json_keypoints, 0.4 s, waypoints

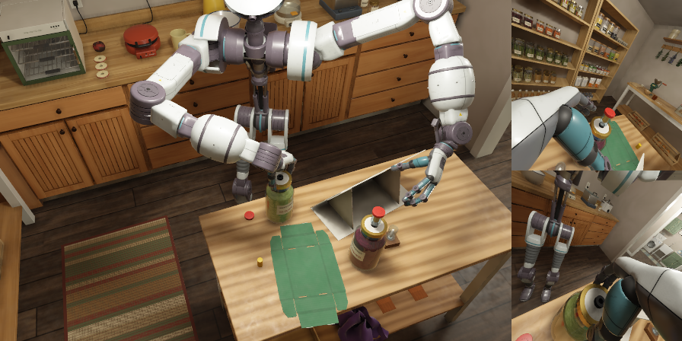R 466 161 229, 1 0 -100, -89 45 -1, 80, tips 13 8 152, 36 107 155, 10 109 154. L 516 588 333, 18 -79 -58, -97 -24 2, 119, tips 21 14 152, 30 -130 154, 6 -130 154. Base. Camera 1492 272 1417, -66 -13 -74, -17 98 -2
{"right": {"points": [465.1, 161.1, 348.6, 510.4, 138.3, 228.9, 421.6, 183.5, 228.2], "thumb": [13.1, 7.8, 152.1], "index": [35.6, 106.6, 154.8], "middle": [9.5, 109.2, 153.8]}, "left": {"points": [494.0, 683.7, 402.5, 448.5, 571.9, 334.2, 583.5, 604.8, 331.8], "thumb": [21.4, 13.6, 151.9], "index": [29.9, -129.7, 153.6], "middle": [5.8, -130.2, 154.5]}, "base": [0.0, 0.0, 0.000]}

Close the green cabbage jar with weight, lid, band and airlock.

{"right": {"points": [466.2, 161.9, 348.8, 505.6, 144.5, 229.1, 428.4, 179.3, 228.5], "thumb": [26.2, 40.7, 149.3], "index": [32.9, 92.9, 154.4], "middle": [8.2, 93.4, 152.1]}, "left": {"points": [494.5, 684.7, 401.2, 448.9, 572.9, 333.0, 584.0, 605.7, 330.5], "thumb": [21.3, 13.5, 151.9], "index": [29.9, -129.6, 153.6], "middle": [5.8, -130.1, 154.5]}, "base": [0.1, 0.1, 0.000]}
